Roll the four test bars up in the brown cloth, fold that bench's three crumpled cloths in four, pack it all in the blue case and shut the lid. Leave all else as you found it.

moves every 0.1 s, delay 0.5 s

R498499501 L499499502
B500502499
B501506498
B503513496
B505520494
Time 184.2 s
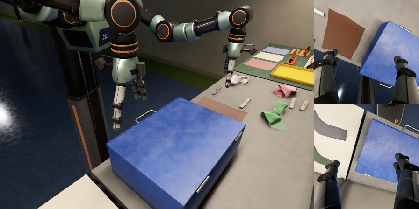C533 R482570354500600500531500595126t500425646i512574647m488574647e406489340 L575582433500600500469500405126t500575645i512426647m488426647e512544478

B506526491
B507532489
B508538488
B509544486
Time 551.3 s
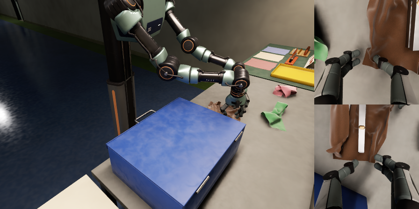C533 R597641446513596523599489491037t500472646i512526647m488526647e512580453 L625655488516596476408523532030t500524646i512477647m488477647e549575538

L471485504500502514500t500505500
L470486504500502515500
L470488504500502515500
L471488504500502515500
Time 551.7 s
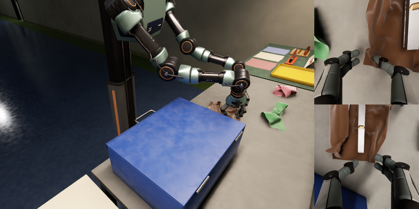C533 R597641446512596523599489491037t500472646i512526647m488526647e512580453 L623650489512596476407519532044t500532646i512470647m488471647e545578539

L470488504501502515500
L472489504501502514500
L481492502500501510500
hold
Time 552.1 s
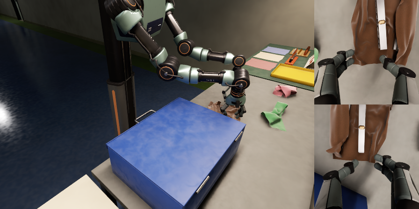C533 R597641446513596523599489491037t500472646i512526647m488526647e512580453 L611644490492597476406501535060t500539646i512463647m488462647e544580539

L498499501
hold
Rt500498500i500504500m500504500 Lt500504500i500495500m500496500
R497499503501501502500t500489500i500512500m500512500 L498499500500499500500t500512500i500487500m500487500
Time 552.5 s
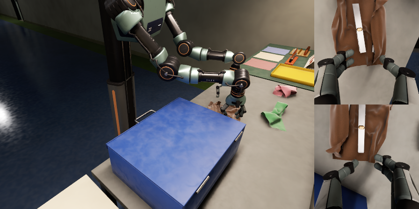C533 R597641446513596523599489491037t500472646i512526647m488526647e512580453 L599640491472593477409482537060t500540646i512463647m488462647e543580540

R495500505502501503500t500481500i500520500m500520500 L497500499t500519500i500480500m500480500
R494500506503501504500t500475500i500525500m500525500 L496501498501498501500m500484500
R493500506503501505500t500478499i500523499m500523499 L496501498501498502500i500490499
R494500506503501505500i500515499 L496500497
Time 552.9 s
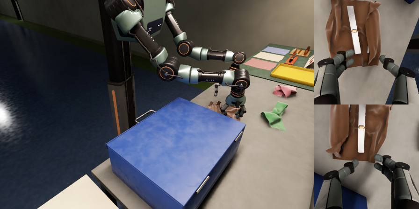C533 R597641446513596523599489491037t500472646i512526647m488526647e512580453 L598639492470593477409480537061t500540646i512462647m488461647e543580540

R494500507503501504500m500507499 L497500497500498501500
R494500507503502504500 L496500498500498501500
R494500507503502504500 L496500498500498501500
R494499506503501504500 L496500498501498501500
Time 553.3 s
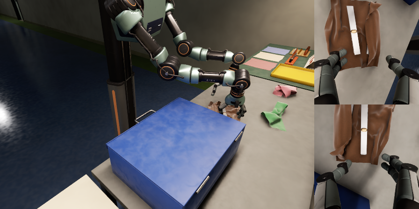C533 R595641448507596527599495489086t500448646i512551647m488551647e513579453 L597640491469592477409478534097t500558646i512443647m488443647e543580539

R494499506503501505500 L496500498501498502500
R494500506503501505500 L496500498
R494500506503501504500 L497501498500498501500
R494500507503501504500 L497500498500498501500
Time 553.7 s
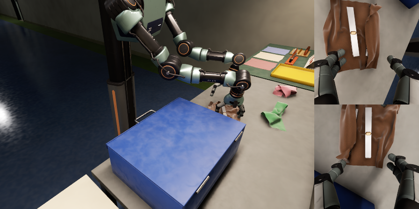C533 R593642451502595531599502487099t500441645i512558646m488557647e514578452 L596640490469592476408477532099t500559646i512442647m488443647e543580539

R494500506503502504500 L496500498500498501500
R494501506502502504500 L496500498500498501500
R494502505502501504500 L496502498501498501500
R495503506502501503500 L497504498
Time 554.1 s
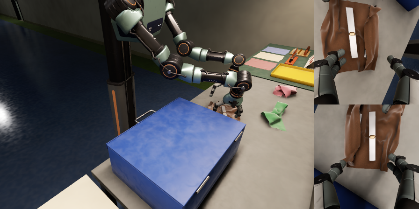C533 R590642454496594535599509486099t500441645i512558646m488557646e515577452 L595641489467591476408475529099t500559646i512442647m488443647e543580538

R495505504502501503500 L498505499500499501500
R496507504502501503500 L498506500
R497507503 L498508500500499501500
R497509502501500501500 L498510500
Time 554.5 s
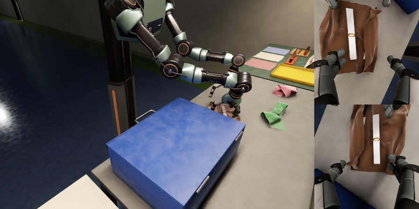C533 R588643456491592538597516484099t500441645i512558646m488557646e516576452 L593642488466591476408473526099t500559646i512442647m488443647e542580538

R497511502 L498511500
R498513501 L498512500
R498512501 L498513500
R498507500 L499508501
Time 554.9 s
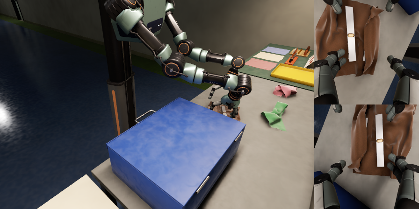C533 R587646458488591541597520483099t500441645i512558646m488557646e518574451 L593645487465591476408471525099t500559646i512442647m488443647e543579538

hold
hold
hold
hold
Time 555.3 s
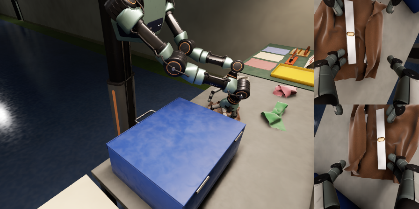C533 R587651458488590541596521484099t500441645i512558646m488557646e520572450 L593650487465590476408471525099t500559646i512442647m488443647e545578538

R499499501
hold
hold
hold
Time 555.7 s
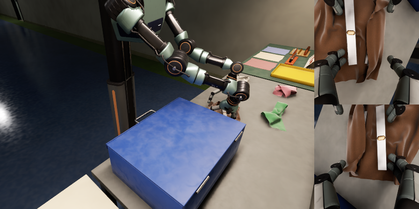C533 R587652458488590541596521484099t500441645i512558646m488557646e520572449 L593651487465590476408471525099t500559646i512442647m488443647e545578538

R496498501500501500500 L498498502
R493498503500502501500 L496499502500501499500
R491498504500502501500 L495499503499502499500
R491498504500502501500 L494499503499502500500
R492499503500502501500 L495499503499502500500
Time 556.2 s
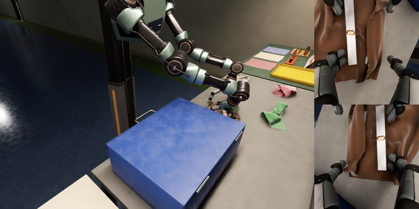C533 R587652458488590541596521484099t500441645i512558646m488557647e520572449 L593651487465590476408471525099t500559646i512442647m488443647e545578538

R493499503500502501500 L495499502499502500500
R492499503499502501500 L495499502500502500500
R492498503499502501500 L494499503500502500500m500501500
R492499504m500498501 L494499503499502500500
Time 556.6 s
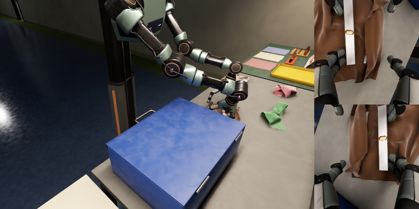C533 R584652459488590541596522481100t500441645i512558646m488559646e517576451 L592651488465590475408472527100t500559646i512442647m488441647e543580539

R493499503500502501500 L494499503499502499500
R492499503500502501500 L495499503499502499500m500502500
R492498503500502501500 L495500502499502500500
R492498503500502501500 L495499502500502500500
